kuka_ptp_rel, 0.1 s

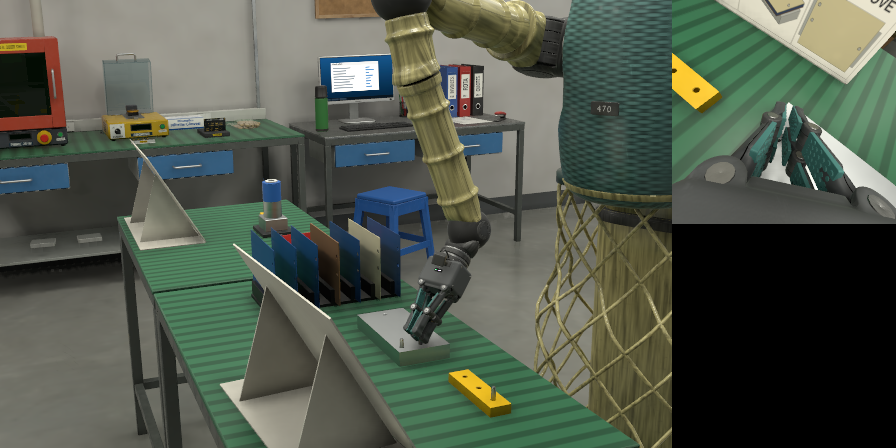R joints 108 2 11 124 12 61 -11, 635 -151 862, 69 -3 -72, -4 -100 0, 7. Torso joints 820. Base. Camera 1854 771 1468, -71 -66 -25, -68 74 -2

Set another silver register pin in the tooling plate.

PTP_REL {A1 -0.03, A2 0.09, A3 -0.01, A4 0.02, A5 -0.16, A6 0.07, A7 0.07}
GRIP(18.2)
